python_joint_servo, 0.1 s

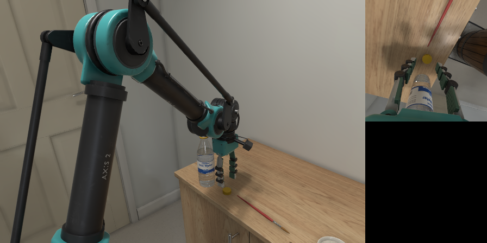R joints -19 26 132 0 90 -80, 767 151 61, 0 0 -100, -99 -16 0, 55. Camera 204 -465 623, 51 78 -37, 81 -58 -9
arm.servo_j([-0.330, 0.452, 2.299, 0.000, 1.573, -1.397])
arm.gripper.move(0.055)

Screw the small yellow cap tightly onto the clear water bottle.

arm.servo_j([-0.331, 0.481, 2.354, 0.000, 1.574, -1.397])
